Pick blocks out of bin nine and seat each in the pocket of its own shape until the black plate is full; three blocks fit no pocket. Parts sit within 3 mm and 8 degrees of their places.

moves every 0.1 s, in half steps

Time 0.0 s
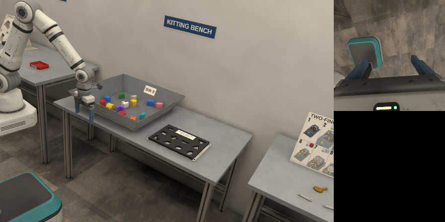C526 R416684576501600500576499435110e348563590

hold
B500500498
B502500493
B503500485
B505500474
R499500498 B507500464
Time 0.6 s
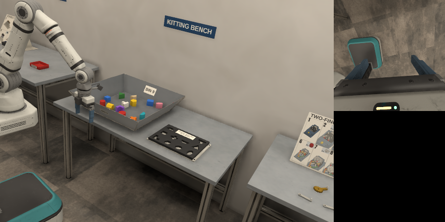C526 R416684573501600500574499432110e349563589

B508500456
B509500447
B511499437
B513498428
B514499420
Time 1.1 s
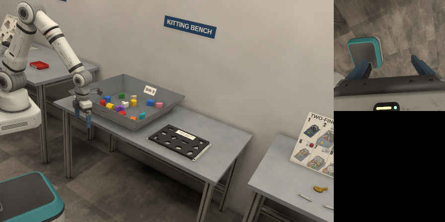C526 R417684560501600500563499422110e353563586

R498498498 B515498412
B517496407
B517497401
R498500500 B516497395
B519493393
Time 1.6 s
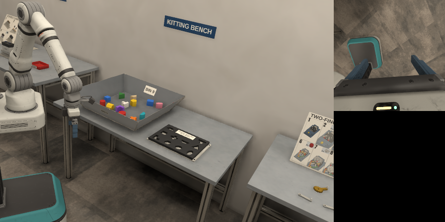C526 R411684535501600499540499408110e356563579

B520493392
B517496398
B518494396
B522489405
B520493412
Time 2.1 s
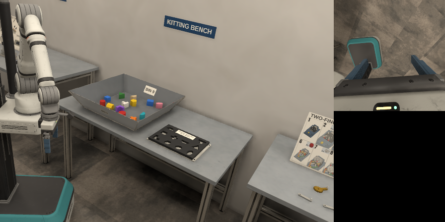C526 R396685505500600500506500400110e358563566

B518496411
B522489417
B521491422
B517497430
B517493427
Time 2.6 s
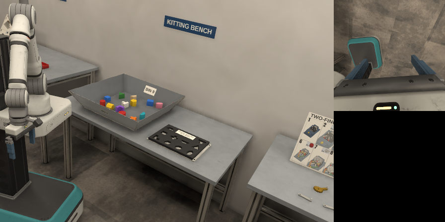C526 R373683489500600498475498403110e357563556

B516491429
B512494431
B512492430
R500498500 B515488442
B512492454
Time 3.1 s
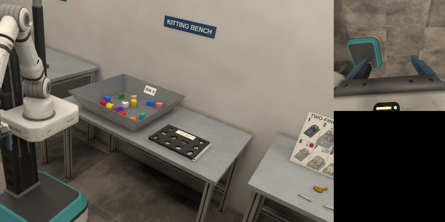C526 R354685476500600500452500412110e353563547

B509494455
B507491459
B505491462
R501500503 B503491464
B503490472
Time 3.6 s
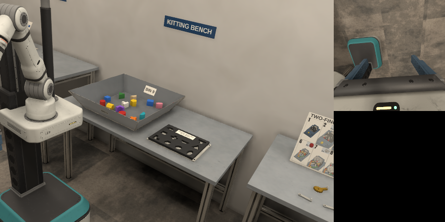C526 R343684475500600499442499419110e351563544

B502490480
B500490487
R501498503 B500490494
B502489502
B504489511
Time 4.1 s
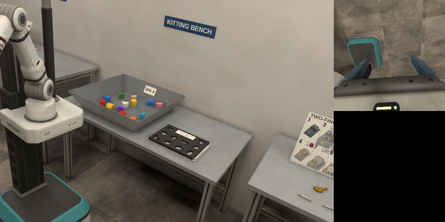C526 R342684474500600499440499420110e351563543

B506489522
B508490536
B510490550
R502500501 B512490562
R502500501 B514491574
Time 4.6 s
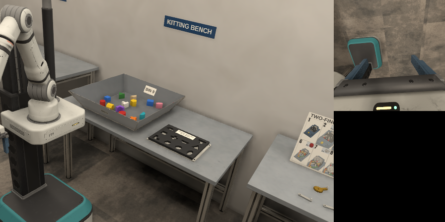C526 R354684472500600499446499416110e358563541

R503500499 B515491585
B517492595
B519493605
R502500501 B520493614
R502500501500498500500 B520494622
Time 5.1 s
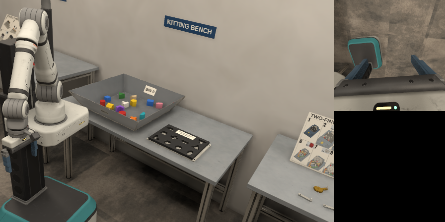C526 R386684471500600499464499407110e375563539

B521496629
B522497633
R502500501 B523498636
R499500499 B524500639
B526502638
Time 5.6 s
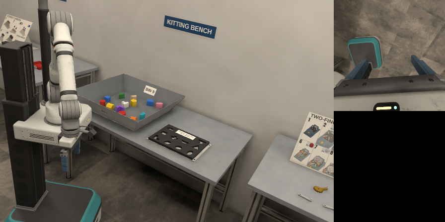C526 R432684483500600499494499400110e399563544

B523500638
B525504637
R503500505 B527508627
B522501618
B523506613
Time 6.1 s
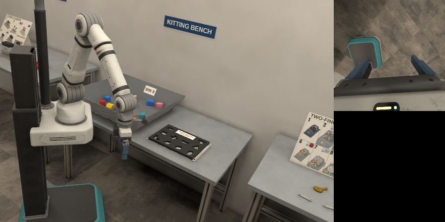C526 R477684511501600500532500405110e425563558

B526512597
B523507592
R495502483 B523509589
B526514569
B521509559
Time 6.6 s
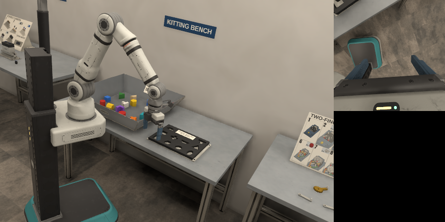C526 R508684556501600498561498421110e442563580

R496502486 B518508556
R497502490502502500500 B517513546
B513512547
B509511547
B509514538
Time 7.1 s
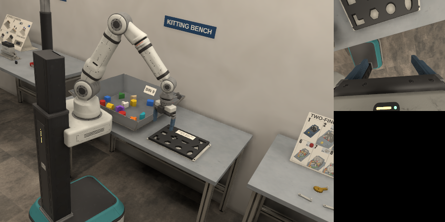C526 R519684577500600500573500431110e452563595

B506515535
B504514532
B503516527
R499498502 B502516520
B500516513
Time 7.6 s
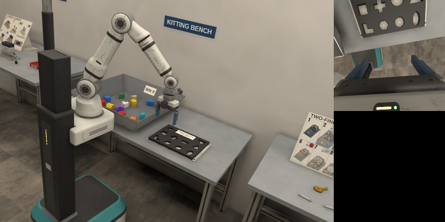C526 R523684592501600500579499438110e455563602

R500500494
hold
hold
hold
R489502515500500500460 B500500500
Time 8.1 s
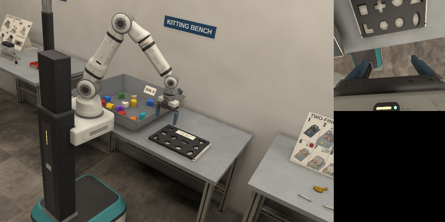C526 R523684592501600500579499439110e455563603

R475504536500500500460
R461508561500502500460
R447512577500504500464
R441516588500506500500
R441518590500506500500
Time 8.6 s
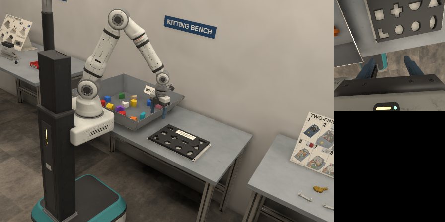C526 R511688612501600499577499436071e449560609

R439520589
R439522589502504501500
R441524590502506501500
R441524590501506503500
R441526590499506502500
